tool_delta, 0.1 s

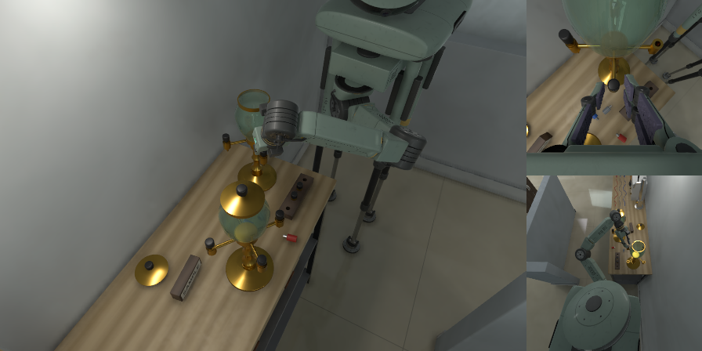R -5 677 678, -15 85 51, 96 0 28, 32. Base. Camera 922, -1 76 65, 100 1 0

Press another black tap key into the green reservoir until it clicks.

R493510490498499502509 B500500500
